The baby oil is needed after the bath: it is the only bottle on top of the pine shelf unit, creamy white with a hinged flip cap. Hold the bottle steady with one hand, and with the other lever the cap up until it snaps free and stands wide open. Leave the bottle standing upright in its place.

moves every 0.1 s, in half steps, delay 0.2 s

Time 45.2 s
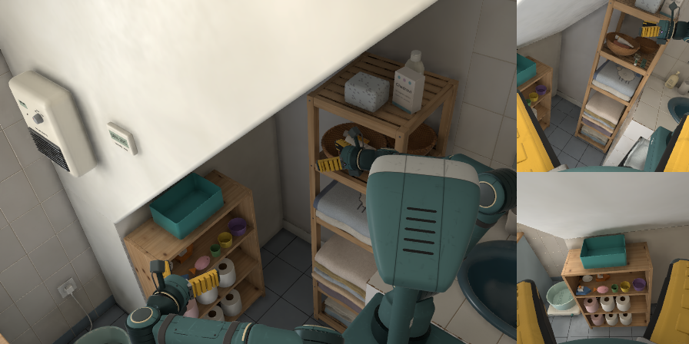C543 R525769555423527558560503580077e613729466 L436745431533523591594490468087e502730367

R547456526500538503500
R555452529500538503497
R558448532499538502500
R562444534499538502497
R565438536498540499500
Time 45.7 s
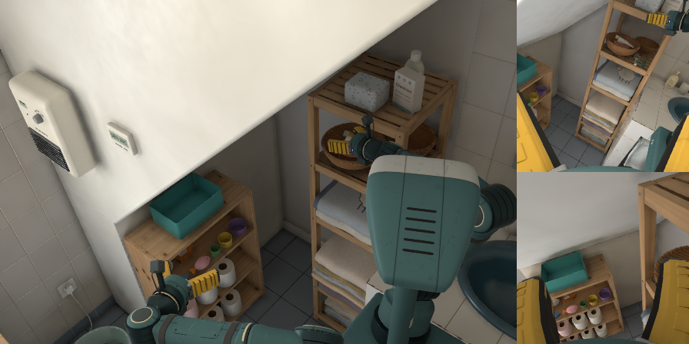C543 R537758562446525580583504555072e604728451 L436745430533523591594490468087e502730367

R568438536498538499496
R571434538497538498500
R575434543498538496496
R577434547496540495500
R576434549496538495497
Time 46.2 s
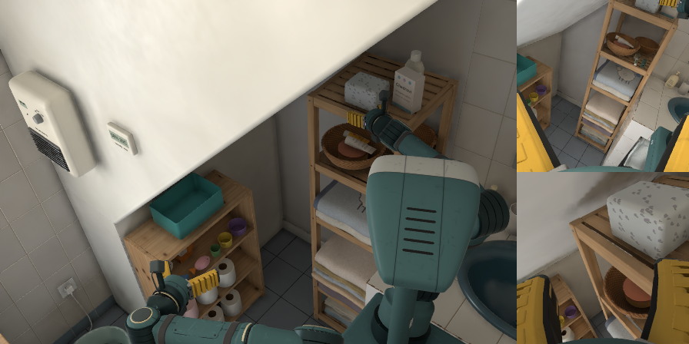C543 R555742571476527593597504523065e597727446 L436745430533523591594490468087e502730367

R573438549498538496500e465488536
R575442553498538496496e460486545
R573448559497538498500e464486561
R570452564497538498496
R568460570496538499500
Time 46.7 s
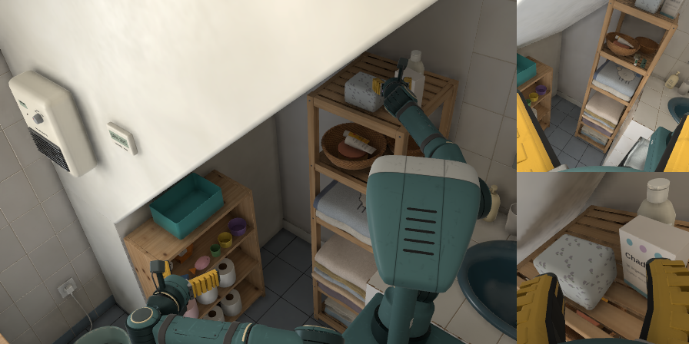C543 R575726584510531595599500489060e590724455 L436745430533523591594490468087e502730367

R561470570497536500500
R548478561499530502500
R533488543499520502500
R515494520500510500500
R504496505502504501497
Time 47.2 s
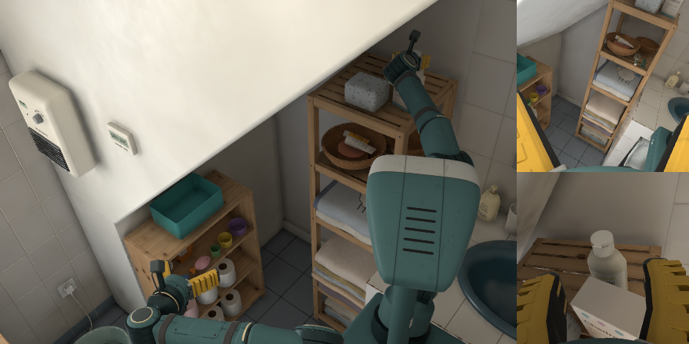C543 R590718601538534586592500460058e587723477 L436745431533523591594490468087e502730367

hold
hold
hold
hold
hold
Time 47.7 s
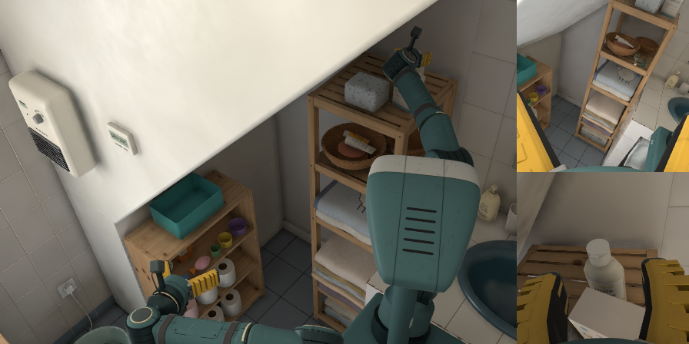C543 R591717602540534585590501457056e588723481 L436745431533523591594490468087e502730367

R506510516494500501500
R511522537487500505500
R519534560479500509500
R523538571476500510500
R525536569480498508500
R522530562487500505500
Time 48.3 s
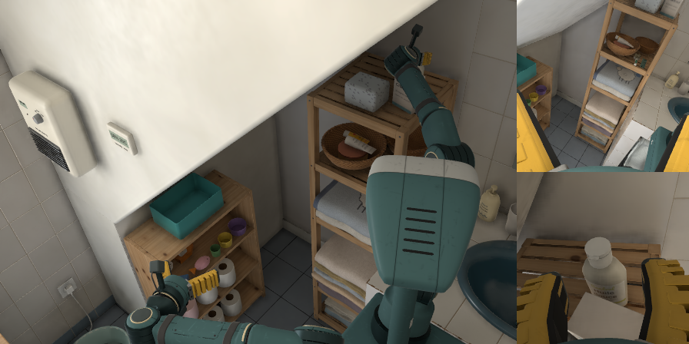C543 R594721609539543582590500457056e591726490 L436745430533523591594490468087e502730367

R519522550
R517516539
R511508520
hold
R500498500
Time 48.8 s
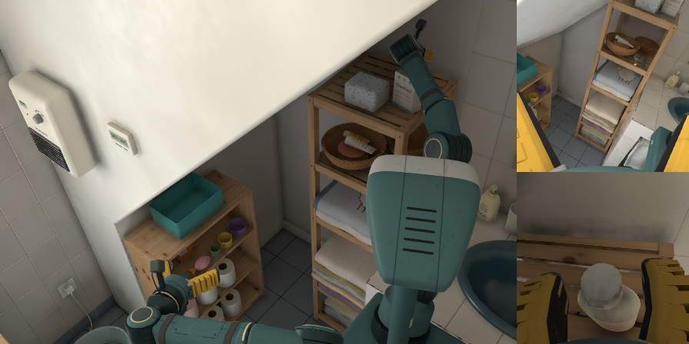C543 R600728624537553577590499457056e596734510 L436745431533523591594490468087e502730367

R500500500500500500460
R499502502500500500460
R500500500500500500460
R500498500500500500460
R498498499500500500467
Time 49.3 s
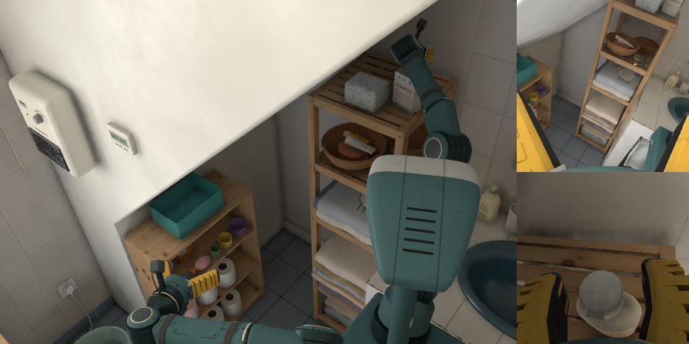C543 R600728625537553577590499457045e596734510 L436745431533523591594490468087e502730367

R500500500
R500500500
R500492500
R500486500
R500480500
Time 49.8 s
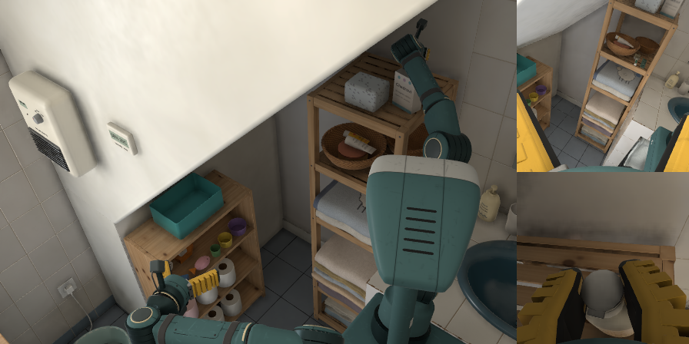C543 R600728625537553577590500457026e596734510 L436745431533523591594490468087e502730367

R501480498
R501486498
hold
hold
R512496486500494500500 L511500515500502500500
